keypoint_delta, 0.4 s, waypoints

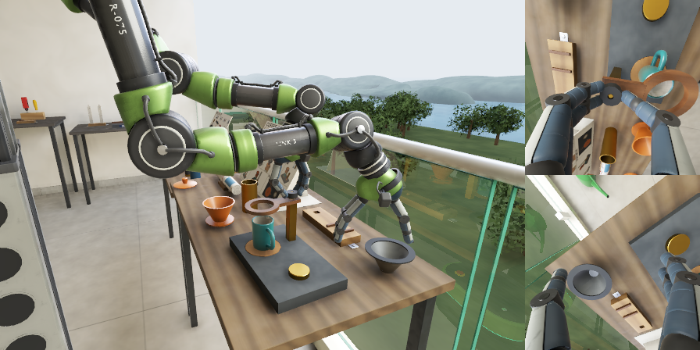R 234 333 586, -1 100 1, -99 -1 11, 126, tips 0 -75 146, 12 74 146, -12 74 146. L 73 296 763, 9 99 4, -90 10 -42, 22, tips 0 20 145, 12 -19 147, -12 -20 146. Base. Camera 471, 0 31 95, 100 1 0

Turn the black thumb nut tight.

R500500500t500501500i500500500m500499500 L501500498499500496501499511t500503500i500498500m500498500 B500500500
